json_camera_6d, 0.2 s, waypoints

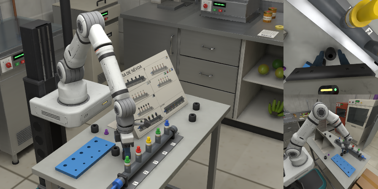R -64 248 1631, 1 89 46, 20 45 -87, 47. Camera 987, -1 -89 -46
{"arm": {"position": [-0.064, 0.248, 1.631], "rotation": [0.980, -0.096, 0.174, 0.199, 0.451, -0.870], "gripper": 0.047}}

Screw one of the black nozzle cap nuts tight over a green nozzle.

{"arm": {"position": [-0.064, 0.249, 1.631], "rotation": [0.980, -0.096, 0.174, 0.199, 0.451, -0.870], "gripper": 0.040}}
